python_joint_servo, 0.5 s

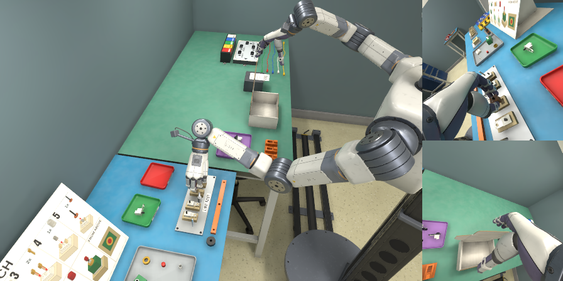R joints 93 35 -68 99 -117 95 -122, 599 -126 374, 0 0 -100, 100 0 0, 96, tips 15 -12 123, 21 106 124, 4 106 125, -13 107 122, -28 104 102. L joints 39 -1 15 73 -50 -116 89, 557 394 66, 0 0 -100, 50 -87 1, 11, tips 15 -33 124, 23 -59 125, 6 -60 126, -10 -42 58, -21 -41 52. Torso joints 719. Camera 81 846 886, 48 -56 -67, -76 -66 0
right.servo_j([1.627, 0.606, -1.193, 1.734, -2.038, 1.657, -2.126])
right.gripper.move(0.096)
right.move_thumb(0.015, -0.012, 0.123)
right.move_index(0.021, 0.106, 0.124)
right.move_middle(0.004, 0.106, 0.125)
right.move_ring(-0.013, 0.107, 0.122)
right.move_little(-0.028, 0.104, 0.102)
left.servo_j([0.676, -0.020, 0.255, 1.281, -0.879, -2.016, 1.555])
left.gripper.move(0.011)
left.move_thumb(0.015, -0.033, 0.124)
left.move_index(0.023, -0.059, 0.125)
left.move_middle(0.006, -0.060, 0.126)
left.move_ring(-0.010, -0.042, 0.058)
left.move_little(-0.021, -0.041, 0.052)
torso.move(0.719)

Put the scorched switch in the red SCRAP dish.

left.servo_j([0.665, 0.020, 0.226, 1.298, -0.728, -1.679, 1.485])
left.gripper.move(0.000)
left.move_thumb(0.016, -0.039, 0.122)
left.move_index(0.023, -0.055, 0.124)
left.move_middle(0.007, -0.057, 0.124)
left.move_ring(-0.010, -0.041, 0.058)
